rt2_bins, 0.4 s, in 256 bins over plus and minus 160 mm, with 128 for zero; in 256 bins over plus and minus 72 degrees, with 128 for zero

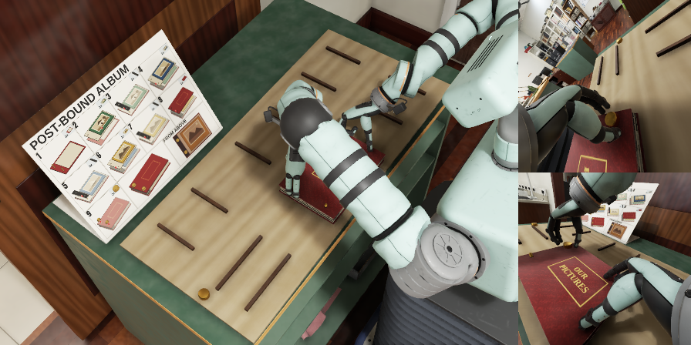R 414 -83 48, -19 54 -82, 94 34 1, 53, tips 13 -9 104, 13 78 106, 6 36 62. L 457 92 54, -1 2 -100, 52 -85 -3, 37, tips 13 -15 104, 20 -65 105, 5 -64 106. Base. Camera -5 711 1226, 38 -42 -82, -80 -60 -6

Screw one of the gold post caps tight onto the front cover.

0 128 128 128 128 128 128 96 128 128 128 128 128 128 128 128 128 128 128 128 128 128 210 138 128 128 128 128 128 128 128 128 128 128 128 128
